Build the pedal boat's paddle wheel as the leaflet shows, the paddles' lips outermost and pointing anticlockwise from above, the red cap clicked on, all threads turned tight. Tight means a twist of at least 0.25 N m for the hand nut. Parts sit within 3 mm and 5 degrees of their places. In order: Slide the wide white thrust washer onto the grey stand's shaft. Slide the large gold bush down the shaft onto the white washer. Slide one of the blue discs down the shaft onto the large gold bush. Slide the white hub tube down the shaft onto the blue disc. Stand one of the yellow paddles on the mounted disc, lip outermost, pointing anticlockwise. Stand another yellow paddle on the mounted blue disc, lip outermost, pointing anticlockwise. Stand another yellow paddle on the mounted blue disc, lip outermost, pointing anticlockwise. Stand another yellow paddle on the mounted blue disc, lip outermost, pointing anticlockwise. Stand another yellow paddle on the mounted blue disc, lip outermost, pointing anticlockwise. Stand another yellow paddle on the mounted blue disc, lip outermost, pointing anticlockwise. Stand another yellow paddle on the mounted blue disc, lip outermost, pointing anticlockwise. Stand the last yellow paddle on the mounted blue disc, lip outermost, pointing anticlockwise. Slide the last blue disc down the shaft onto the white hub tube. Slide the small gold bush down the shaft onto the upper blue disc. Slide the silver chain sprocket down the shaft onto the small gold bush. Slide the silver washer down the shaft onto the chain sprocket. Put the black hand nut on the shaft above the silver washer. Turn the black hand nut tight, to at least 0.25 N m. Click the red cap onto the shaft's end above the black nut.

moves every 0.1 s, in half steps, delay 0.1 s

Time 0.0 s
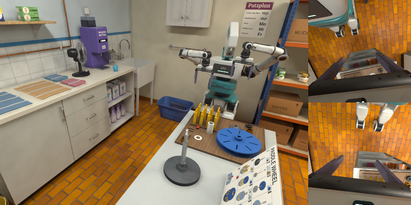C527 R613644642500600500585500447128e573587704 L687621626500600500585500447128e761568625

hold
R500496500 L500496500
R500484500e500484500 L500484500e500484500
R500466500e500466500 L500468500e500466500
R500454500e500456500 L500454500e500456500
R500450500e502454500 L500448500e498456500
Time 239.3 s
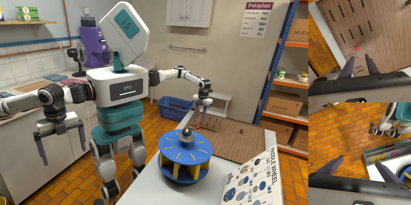C527 R418633386500600500580500560128e351592407 L586672529499600500579500438044e551603594

L511546521500484500500
L503532510
L500520502
L500512498
hold
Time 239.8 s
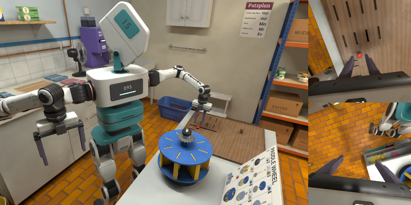C527 R418633386500600500580500560128e351593407 L587682533499600500585501447044e549603596

hold
L500500500
hold
L500504500
L498520500
L498538502500500498500
L498540502
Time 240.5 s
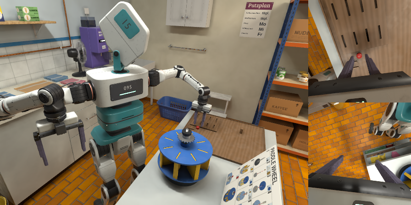C527 R418633386500600500580500560128e351593407 L587685533499600500585500447044e549602596

L498530502500498500460
L500520502500498500460
L500512500500500500460
hold
hold
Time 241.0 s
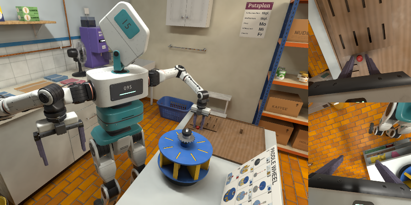C527 R418633386500600500580500560128e351593407 L587692533500600500585500447038e550602595

L500500500500500500473
hold
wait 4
L497474490
L491448477e498510500
L480434452
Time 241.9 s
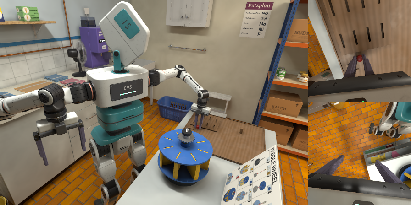C527 R418632386500600500580500560128e351593407 L586688532500600500585500447023e550602595

L471428429
L465426416
L464426410
L462426410
L462424410
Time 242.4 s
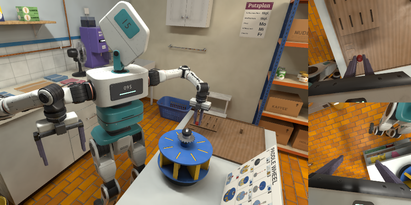C527 R418633386500600500580500560128e351592407 L578668511500600500585500447023e559600586

L462426410
L462428408
L461430406
L461430406
L461432406e521448400
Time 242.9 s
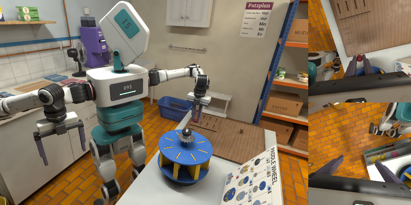C527 R418633386500600500580500560128e351592407 L567648486500600500585500447023e573591563

L461434404
L461434402
L459436403
L459438405
L459440403e475452402
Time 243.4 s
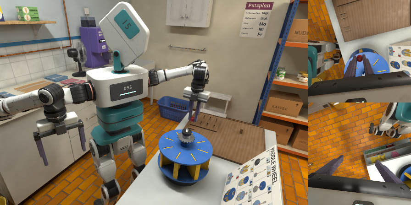C527 R418633386500600500580500560128e351593407 L556630460499600501585501447023e575577534

L461446406
L464452412
L472470429
L479486444
L484500458
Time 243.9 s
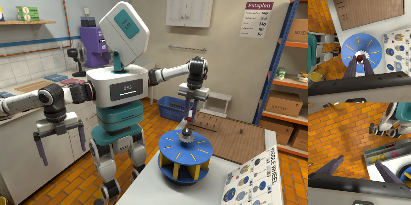C527 R418633386500600500580500560128e351593407 L547618437499600501585501447023e567567509

L485510466
L491520479
L497524492
L500520500
L502512502
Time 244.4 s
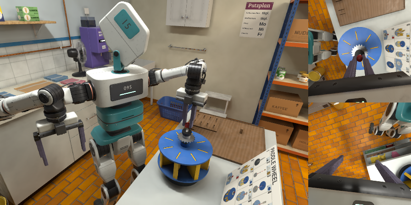C527 R418633386500600500580500560128e351593407 L544622431500600500585500447023e564569502

L502506500
hold
hold
hold
L498508500
L500516502e503500506
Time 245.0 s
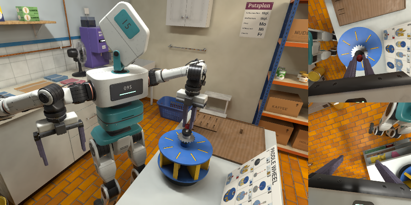C527 R418633386500600500580500560128e351593407 L545623431500600500585500447023e565570502

L502520502
L500518500
L500520500
L500518500
hold
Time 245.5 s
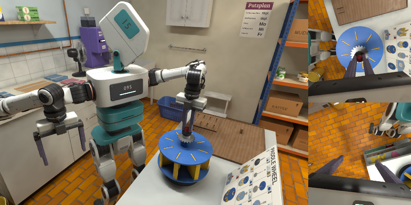C527 R418632386500600500580500560128e351593407 L545627431500600500585500447023e565571503

hold
L500508500
L500500500
L500494500
L500488500
hold
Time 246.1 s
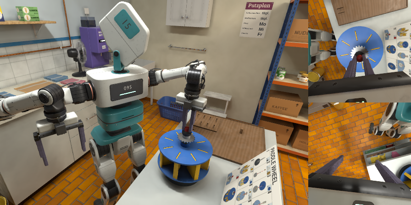C527 R418633386500600500580500560128e351593407 L545627431500600500585500447023e565571503

L500486500
hold
hold
L498498502
hold
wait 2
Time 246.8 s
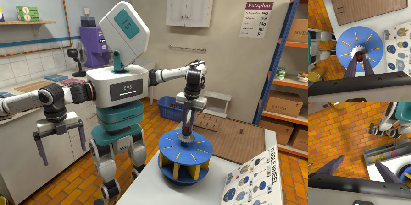C527 R418632386500600500580500560128e351592407 L545627431500600500585500447023e565571503

L500500500
hold
hold
hold
L500500500500500500519
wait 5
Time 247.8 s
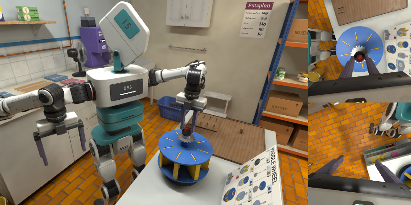C527 R418633386500600500580500560128e351593407 L545627431500600500585500447042e565571503

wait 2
L492474487500500500528
L485448478
L485446494
L495460521
L511472555
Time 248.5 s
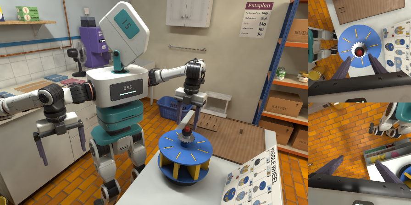C527 R418633386500600500580500560128e351593407 L542619429500600500585500447070e562568500

L521482584e532492574
L525488600
L526488604502500500500
L525488598
L522490588502500500500
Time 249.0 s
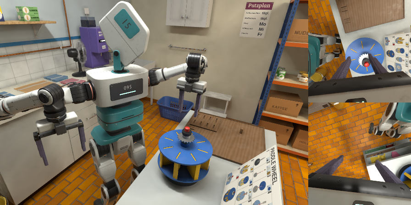C527 R418633386500600500580500560128e351592407 L547614451500600499585500447070e570567520

L517494566
L511496541
L505498520
hold
hold
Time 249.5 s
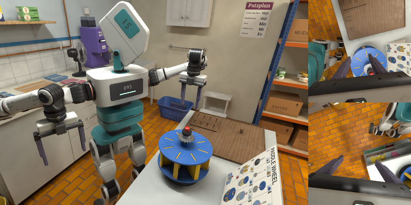C527 R418633386500600500580500560128e351592407 L551612466500600500585500447070e573570533

hold
hold
hold
hold
hold
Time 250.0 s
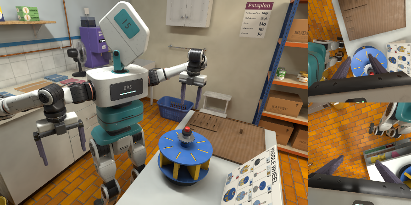C527 R418633386500600500580500560128e351592407 L551612466500600500585500447070e573570533

hold
hold
hold
hold
hold
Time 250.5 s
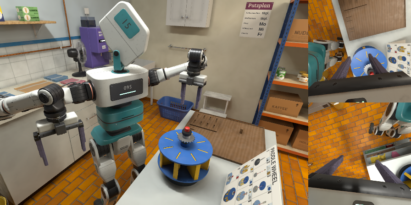C527 R418633386500600500580500560128e351592407 L551612466500600500585500447070e573570533

done
